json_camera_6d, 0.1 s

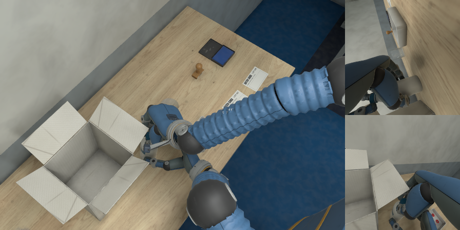R -84 79 1234, -33 49 81, -16 -87 46, 20, tips 30 52 197, 41 93 198, 10 103 200, -18 69 90. L -83 135 1346, -95 1 30, -14 87 -48, 60, tips 26 -31 198, 36 -117 200, 6 -117 199, -21 -115 193. Camera 1329, 4 -47 -88
{"right": {"position": [-0.084, 0.079, 1.234], "rotation": [-0.931, -0.017, -0.364, -0.163, -0.874, 0.458], "gripper": 0.020, "thumb": [0.030, 0.052, 0.197], "index": [0.041, 0.093, 0.198], "middle": [0.010, 0.103, 0.200], "ring": [-0.018, 0.069, 0.090]}, "left": {"position": [-0.083, 0.135, 1.346], "rotation": [0.267, 0.498, 0.825, -0.141, 0.867, -0.478], "gripper": 0.060, "thumb": [0.026, -0.031, 0.198], "index": [0.036, -0.117, 0.200], "middle": [0.006, -0.117, 0.199], "ring": [-0.021, -0.115, 0.193]}}

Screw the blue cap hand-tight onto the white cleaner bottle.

{"right": {"position": [-0.083, 0.078, 1.233], "rotation": [-0.933, -0.027, -0.359, -0.153, -0.873, 0.463], "gripper": 0.005, "thumb": [0.034, 0.072, 0.191], "index": [0.040, 0.088, 0.196], "middle": [0.009, 0.087, 0.193], "ring": [-0.018, 0.069, 0.090]}, "left": {"position": [-0.085, 0.136, 1.347], "rotation": [0.270, 0.491, 0.828, -0.129, 0.871, -0.474], "gripper": 0.045, "thumb": [0.031, -0.058, 0.193], "index": [0.036, -0.102, 0.197], "middle": [0.006, -0.110, 0.198], "ring": [-0.021, -0.112, 0.193]}}
